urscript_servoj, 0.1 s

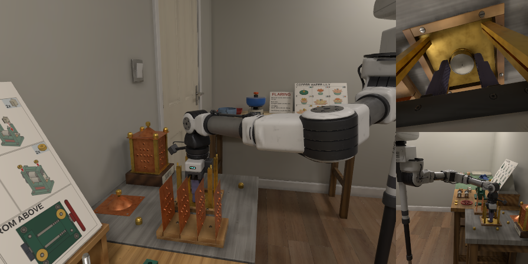R joints -61 84 95 101 -83 -86 139, 740 88 823, 0 -1 -100, 0 -100 1, 42. Torso joints 635. Base. Camera 557 794 1188, 24 -94 -23, -97 -24 -2
servoj([-1.0657, 1.4672, 1.6599, 1.7630, -1.4565, -1.4979, 2.4337])
rq_move(157)
set_torso([0.635])
set_base([0.000, 0.000, 0.0000])

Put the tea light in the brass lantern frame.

rq_move(146)
set_base([0.000, 0.000, -0.0001])
